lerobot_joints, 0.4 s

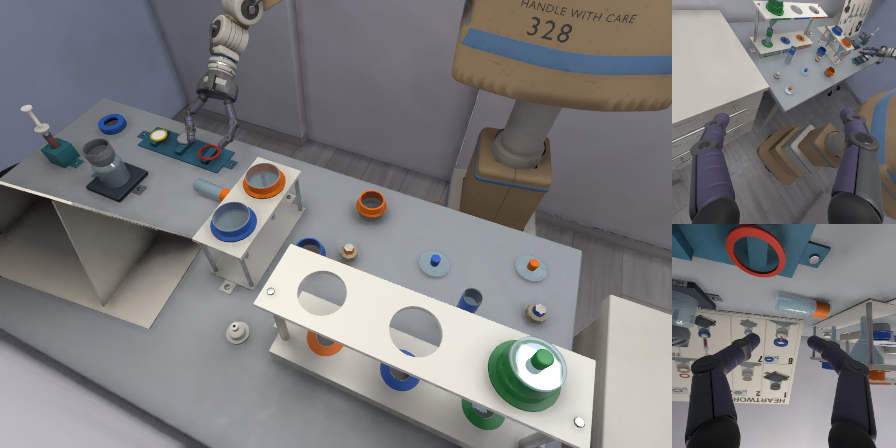R joints 116 120 -127 78 -29 25 -36, 286 -703 96, 82 1 -57, -4 100 -4, 56, tips 0 -37 146, 0 36 146. L joints 40 135 -42 131 -7 50 -152, 272 337 359, 40 -68 -61, -63 -69 36, 126, tips 0 75 146, 0 -74 147. Torso joints 641. Base. Camera 859 -237 688, -57 -17 -80, -27 96 -2
{"right_j1.pos": 115.5, "right_j2.pos": 119.9, "right_j3.pos": -126.7, "right_j4.pos": 78.0, "right_j5.pos": -29.2, "right_j6.pos": 25.2, "right_j7.pos": -36.0, "right_grip.pos": 44, "right_thumb_x.pos": 0.0, "right_thumb_y.pos": -36.6, "right_thumb_z.pos": 145.8, "right_index_x.pos": 0.0, "right_index_y.pos": 35.7, "right_index_z.pos": 146.5, "left_j1.pos": 39.5, "left_j2.pos": 134.5, "left_j3.pos": -41.8, "left_j4.pos": 131.2, "left_j5.pos": -7.4, "left_j6.pos": 50.4, "left_j7.pos": -152.4, "left_grip.pos": 100, "left_thumb_x.pos": 0.0, "left_thumb_y.pos": 74.6, "left_thumb_z.pos": 146.0, "left_index_x.pos": 0.0, "left_index_y.pos": -74.1, "left_index_z.pos": 146.5, "t1.pos": 641.0, "forward.pos": 0.0, "left.pos": 0.0, "turn_left.pos": 0.0}

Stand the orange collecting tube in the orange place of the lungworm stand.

{"right_j1.pos": 103.6, "right_j2.pos": 115.8, "right_j3.pos": -114.0, "right_j4.pos": 99.6, "right_j5.pos": -36.4, "right_j6.pos": -6.3, "right_j7.pos": -34.7, "right_grip.pos": 44, "right_thumb_x.pos": 0.0, "right_thumb_y.pos": -36.8, "right_thumb_z.pos": 145.8, "right_index_x.pos": 0.0, "right_index_y.pos": 35.9, "right_index_z.pos": 146.0, "left_j1.pos": 39.5, "left_j2.pos": 134.5, "left_j3.pos": -41.8, "left_j4.pos": 131.2, "left_j5.pos": -7.4, "left_j6.pos": 50.4, "left_j7.pos": -152.4, "left_grip.pos": 100, "left_thumb_x.pos": 0.0, "left_thumb_y.pos": 74.6, "left_thumb_z.pos": 146.0, "left_index_x.pos": 0.0, "left_index_y.pos": -74.1, "left_index_z.pos": 146.5, "t1.pos": 641.1, "forward.pos": -0.1, "left.pos": -0.2, "turn_left.pos": 0.0}
